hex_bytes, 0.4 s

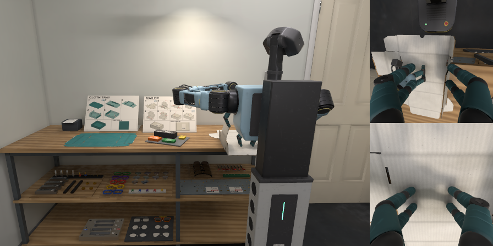R 406 497 1422, 0 100 0, -100 0 -4, 60, tips 19 -37 131, 19 39 131, -19 39 131, -19 -37 131. L 304 340 1344, 16 99 1, -99 16 -4, 60, tips 18 38 131, 19 -38 131, -19 -38 131, -19 38 131. Base. Camera 514, 0 25 97, 100 -1 0

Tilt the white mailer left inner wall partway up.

8038047FE8008008007468008008008008008008008008008008008008038AC7087A48067FA77D8008008008008008008008008008008107F3800800800
